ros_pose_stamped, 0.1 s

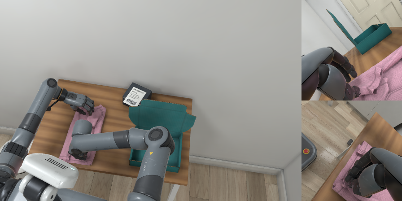R 409 100 37, 6 -45 -89, -11 89 -45, 0, tips 15 49 120, 24 53 123, 6 57 125, -13 50 121. L 624 174 63, 5 -42 -90, -12 90 -43, 18, tips 17 -29 123, 25 -64 124, 6 -64 124, -14 -64 121. Base. Camera -120 -246 1323, 58 9 -81, 25 -97 8
right_pose: {position: {x: 0.4088, y: 0.1000, z: 0.0369}, orientation: {x: -0.062, y: 0.971, z: -0.230, w: 0.017}}
right_gripper: {position: 0.0000}
right_thumb: {thumb_x: 0.0153, thumb_y: 0.0495, thumb_z: 0.1196}
right_index: {index_x: 0.0240, index_y: 0.0530, index_z: 0.1234}
right_middle: {middle_x: 0.0056, middle_y: 0.0569, middle_z: 0.1248}
right_ring: {ring_x: -0.0129, ring_y: 0.0505, ring_z: 0.1212}
left_pose: {position: {x: 0.6240, y: 0.1738, z: 0.0627}, orientation: {x: -0.064, y: 0.974, z: -0.218, w: 0.010}}
left_gripper: {position: 0.0185}
left_thumb: {thumb_x: 0.0165, thumb_y: -0.0292, thumb_z: 0.1232}
left_index: {index_x: 0.0251, index_y: -0.0642, index_z: 0.1241}
left_middle: {middle_x: 0.0056, middle_y: -0.0642, middle_z: 0.1242}
left_ring: {ring_x: -0.0141, ring_y: -0.0636, ring_z: 0.1211}
base: {forward: 0.0000, left: 0.0000, turn_left: 0.000}

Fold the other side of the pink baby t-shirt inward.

right_pose: {position: {x: 0.4086, y: 0.0997, z: 0.0371}, orientation: {x: -0.062, y: 0.971, z: -0.230, w: 0.017}}
right_thumb: {thumb_x: 0.0204, thumb_y: 0.0655, thumb_z: 0.1116}
right_index: {index_x: 0.0234, index_y: 0.0408, index_z: 0.1184}
right_middle: {middle_x: 0.0056, middle_y: 0.0472, middle_z: 0.1203}
right_ring: {ring_x: -0.0130, ring_y: 0.0513, ring_z: 0.1212}
left_pose: {position: {x: 0.6201, y: 0.1631, z: 0.0629}, orientation: {x: -0.064, y: 0.983, z: -0.172, w: 0.009}}
left_gripper: {position: 0.0351}
left_thumb: {thumb_x: 0.0165, thumb_y: -0.0208, thumb_z: 0.1231}
left_index: {index_x: 0.0256, index_y: -0.0724, index_z: 0.1241}
left_middle: {middle_x: 0.0056, middle_y: -0.0727, middle_z: 0.1242}
left_ring: {ring_x: -0.0151, ring_y: -0.0726, ring_z: 0.1211}
base: {forward: 0.0002, left: 0.0000, turn_left: 0.000}
